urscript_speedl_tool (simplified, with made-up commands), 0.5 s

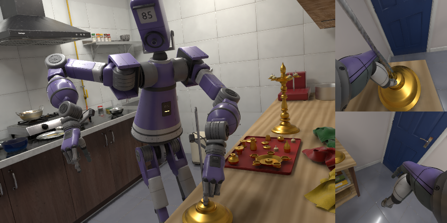R -353 333 892, 26 97 -2, -9 0 -100, 52, tips 15 1 124, 15 93 125, 7 43 75, -10 40 66. L 65 435 733, -24 97 0, 10 3 99, 12, tips 14 -27 125, 15 -63 126, 7 -45 62, -10 -43 56. Base. Camera 505, -2 19 98, 99 12 0

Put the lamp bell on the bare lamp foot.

right: speedl(in_tool([0.000, 0.000, 0.000, 0.00, 0.00, 0.00]), a=5)
right: rq_move(117)
right: set_thumb([0.000, 0.000, 0.000])
right: set_index([0.000, 0.000, 0.000])
right: set_middle([0.000, 0.000, 0.000])
right: set_ring([0.000, 0.000, 0.000])
left: speedl(in_tool([0.000, 0.000, 0.000, 0.00, 0.00, 0.00]), a=5)
left: rq_move(186)
left: set_thumb([0.002, 0.017, -0.001])
left: set_index([-0.001, -0.022, -0.001])
left: set_middle([0.000, 0.000, 0.011])
left: set_ring([0.000, 0.006, 0.013])
set_base([0.000, 0.000, 0.000])
